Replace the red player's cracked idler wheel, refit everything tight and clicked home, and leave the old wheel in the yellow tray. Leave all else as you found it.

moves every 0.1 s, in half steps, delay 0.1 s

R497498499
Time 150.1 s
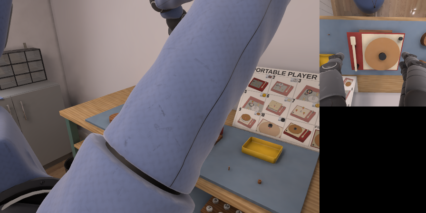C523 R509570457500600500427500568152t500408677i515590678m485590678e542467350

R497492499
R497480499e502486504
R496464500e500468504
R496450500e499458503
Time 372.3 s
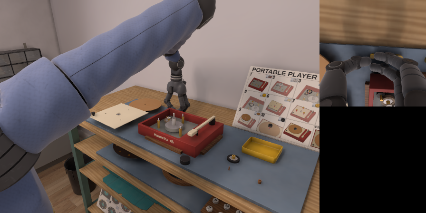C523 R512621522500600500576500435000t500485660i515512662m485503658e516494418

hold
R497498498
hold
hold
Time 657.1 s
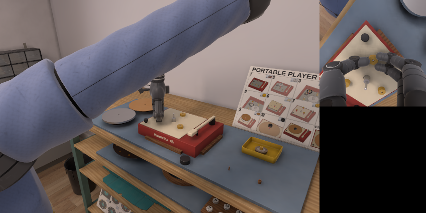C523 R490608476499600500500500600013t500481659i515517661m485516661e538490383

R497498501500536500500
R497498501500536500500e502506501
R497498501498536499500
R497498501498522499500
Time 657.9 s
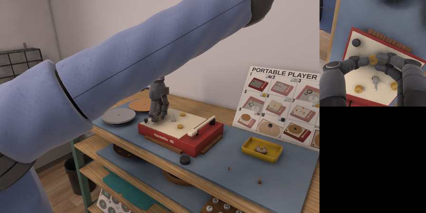C523 R489608476499600500535500594013t500481659i515517661m485516661e538491383

hold
hold
hold
R497498501500500500500
hold
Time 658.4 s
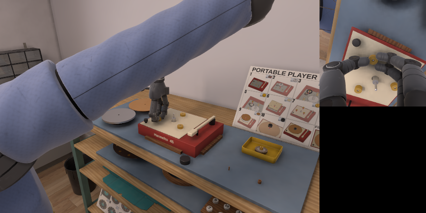C523 R489608476499600500534500594013t500481659i515517661m485516661e538492383

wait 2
Rt500512493i500489494m500488493
Rt500504498i500497498m500496498
Rt500499500i500501500m500501500
Rt500497500i500503500m500503500
Rt500496500i500504500m500504500
Rt500495500i500506500m500506500
Rt500493500i500507500m500508500
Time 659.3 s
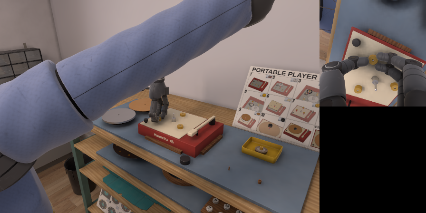C523 R489608476499600500534500594017t500478659i515519661m485518661e539492383

Rt500496500m500506499
Ri500503499
hold
hold
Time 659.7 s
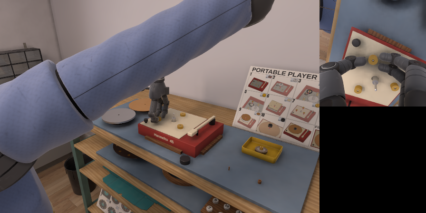C523 R489608476499600500534500594030t500473659i515525660m485525660e539492383

R498494499500502500500
R498490499
R498482499499502497500e493484500
R494472501e484464499
R489456505500496500500e476450496
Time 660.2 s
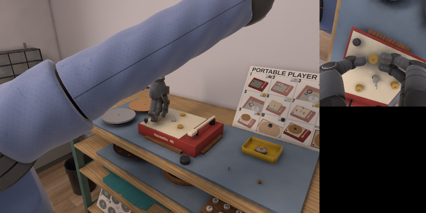C523 R490607476500600500535500594030t500473659i515525660m485525660e538490383

R479450510500486500500e474454502
R452456525500468500500e468466526
R425468543502450501500e458474551
R409482552502440501500e452480567
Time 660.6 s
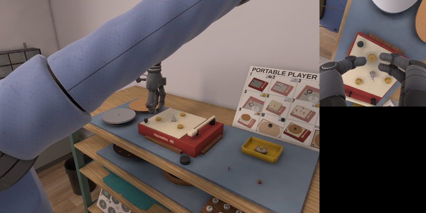C523 R485598479500600500524500597030t500473659i515525660m485525660e532480385

R404492553502436501500e449486572
R401498554502434501500e444488573
R401498554502434501500e440490571
R401496554503434502500e440490568
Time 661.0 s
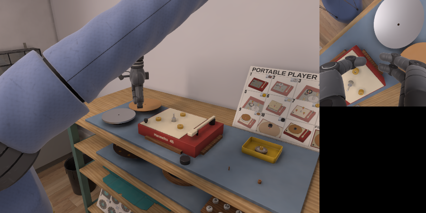C523 R465596490499600500477499597030t500473659i515525660m485525660e519475400

R405502552504434501500e450508567
R414516548504440501500
R430532540502452501500
R456536526502472501500
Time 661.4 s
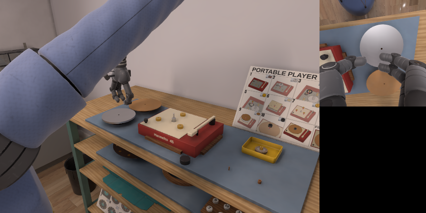C523 R445597501498600501434498575030t500473659i515525660m485525660e507475415

R479536510502488501500
R493520500502496501500
hold
hold
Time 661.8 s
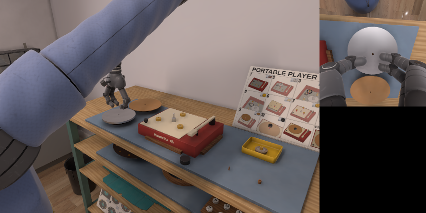C523 R439605505497600501424497565030t500473659i515525660m485525660e503479421

hold
hold
hold
R497498501t500495504i500505504m500505504
Rt500472513i500528513m500528513
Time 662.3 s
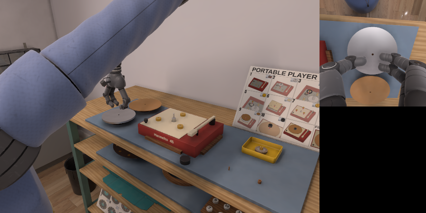C523 R439604505497600501425497566030t500473659i515525660m485525660e503479421

Rt500438511i500563512m500563512
Rt500423498i500579500m500579500
Rt500435486i500567488m500567488
hold
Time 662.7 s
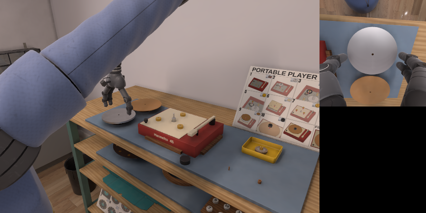C523 R439604505497600501425497566152t500406669i515593673m485593673e503479421

Rt500484491i500516491m500516491
Ri500505496m500505496
Rt500501501i500501499m500501499
R498508499t500511510i500490506m500490506
